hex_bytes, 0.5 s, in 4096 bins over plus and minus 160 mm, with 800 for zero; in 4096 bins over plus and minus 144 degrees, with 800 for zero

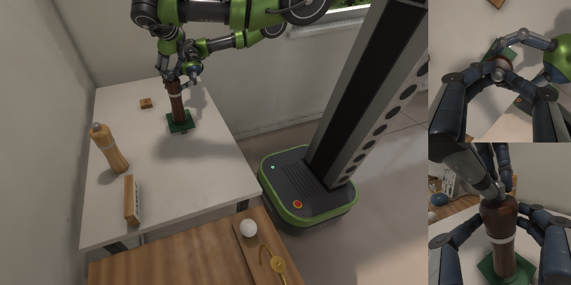R -155 399 660, -45 9 -89, -89 0 45, 46, tips 0 -31 145, 12 32 147, -12 31 146. L -154 353 655, -19 97 15, 65 0 76, 9, tips 0 13 144, 12 -13 146, -12 -13 145. Base. Camera 564, -2 73 68, 100 3 0

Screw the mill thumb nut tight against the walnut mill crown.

7FC7F780C79980480894980075E81B80089F81A8008858148098008068327FB741DA48008DB84D80074683980074E835800800800
